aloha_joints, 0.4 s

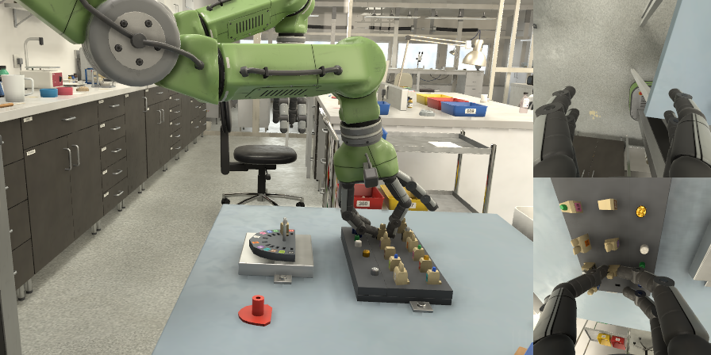R joints -20 -1 41 51 158 91 1, 548 -7 37, 22 16 -96, -97 16 -19, 9, tips 18 -24 147, 18 1 141, -18 8 146, -18 -99 132. L joints 20 -19 68 61 55 -141 125, 454 333 157, 0 0 -100, 0 -100 0, 126, tips 18 74 147, 18 -74 147, -18 -74 147, -18 74 147. Torso joints 848. Base. Camera 307 -755 298, 9 97 -24, 100 -9 2
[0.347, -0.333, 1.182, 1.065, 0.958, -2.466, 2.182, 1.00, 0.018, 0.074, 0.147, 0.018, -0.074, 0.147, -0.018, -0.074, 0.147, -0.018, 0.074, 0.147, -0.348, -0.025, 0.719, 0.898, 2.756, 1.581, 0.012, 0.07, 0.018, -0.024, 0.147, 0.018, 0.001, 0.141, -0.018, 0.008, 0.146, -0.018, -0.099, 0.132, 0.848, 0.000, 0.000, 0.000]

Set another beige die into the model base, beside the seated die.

[0.347, -0.334, 1.183, 1.065, 0.958, -2.466, 2.182, 1.00, 0.018, 0.074, 0.147, 0.018, -0.074, 0.147, -0.018, -0.074, 0.147, -0.018, 0.074, 0.147, -0.347, -0.046, 0.762, 0.922, 2.730, 1.642, -0.009, 0.00, 0.018, -0.014, 0.143, 0.018, -0.010, 0.135, -0.018, 0.008, 0.146, -0.018, -0.099, 0.132, 0.848, 0.000, 0.000, 0.000]
